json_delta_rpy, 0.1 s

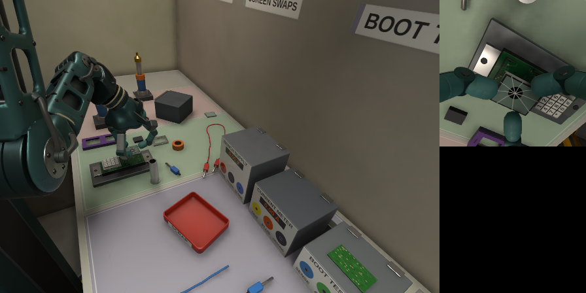R 196 137 56, 0 1 -100, -100 -1 0, 37, tips 0 -25 134, 24 14 136, -24 14 136. Base. Camera 143 -403 468, 43 67 -61, 87 -49 7

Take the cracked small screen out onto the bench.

{"arm": {"position": {"x": 7.0, "y": 0.4, "z": 1.0}, "grip": 0.15}}
